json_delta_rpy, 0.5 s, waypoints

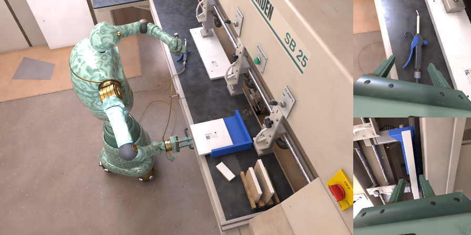R 434 -427 925, 100 1 -1, -1 -8 -100, 39. L 539 258 996, 25 52 -82, 90 -43 0, 85. Base. Camera 212 -1251 2379, 10 57 -82, 97 -23 -4

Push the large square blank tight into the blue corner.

{"right": {"position": {"x": -7.3, "y": 3.8, "z": 6.0}, "rotation": {"roll": -38.8, "pitch": 6.3, "yaw": 3.5}, "grip": 0.60}, "left": {"position": {"x": -0.2, "y": -0.2, "z": 0.7}}, "base": {"forward": 0.4, "left": -0.1, "turn_left": 0.1}}
